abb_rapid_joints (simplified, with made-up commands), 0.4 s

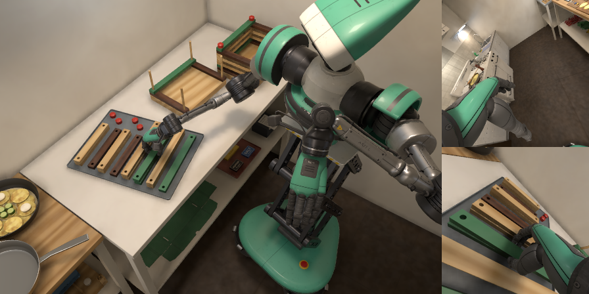R joints -1 31 6 99 -2 -83 65, 419 -479 32, 0 0 -100, 41 -91 0, 24, tips 15 29 124, 23 68 125, 6 68 124, -9 40 63, -21 40 57. L joints 107 53 -71 121 75 -115 87, 409 198 450, 0 1 -100, -87 -50 0, 96, tips 15 12 123, 21 -106 124, 4 -106 125, -13 -107 122, -28 -104 102. Torso joints 388. Base. Camera 851 445 1244, -41 -48 -77, -74 67 -3
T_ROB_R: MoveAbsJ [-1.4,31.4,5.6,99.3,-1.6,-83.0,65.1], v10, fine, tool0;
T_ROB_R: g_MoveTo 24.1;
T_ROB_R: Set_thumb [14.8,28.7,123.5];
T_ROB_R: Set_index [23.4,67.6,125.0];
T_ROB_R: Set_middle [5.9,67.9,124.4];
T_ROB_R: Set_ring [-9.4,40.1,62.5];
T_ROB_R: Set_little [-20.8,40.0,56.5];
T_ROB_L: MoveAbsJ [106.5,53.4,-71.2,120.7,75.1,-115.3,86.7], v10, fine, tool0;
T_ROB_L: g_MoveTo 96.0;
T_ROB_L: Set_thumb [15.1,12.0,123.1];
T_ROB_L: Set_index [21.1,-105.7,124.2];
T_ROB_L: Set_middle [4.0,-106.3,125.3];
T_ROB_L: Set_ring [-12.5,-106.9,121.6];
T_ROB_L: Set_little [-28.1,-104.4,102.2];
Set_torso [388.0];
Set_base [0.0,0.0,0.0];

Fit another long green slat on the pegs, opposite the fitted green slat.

T_ROB_R: MoveAbsJ [-1.1,31.9,6.4,101.1,-0.9,-85.0,64.3], v40, fine, tool0;
T_ROB_R: g_MoveTo 9.2;
T_ROB_R: Set_thumb [17.2,49.2,116.8];
T_ROB_R: Set_index [22.2,56.2,122.1];
T_ROB_R: Set_middle [6.0,57.4,121.1];
T_ROB_R: Set_ring [-9.9,40.1,58.3];
T_ROB_R: Set_little [-20.9,40.5,53.4];
T_ROB_L: MoveAbsJ [106.5,53.5,-71.2,120.8,75.1,-115.3,86.7], v10, fine, tool0;
Set_base [-0.1,0.0,0.0];
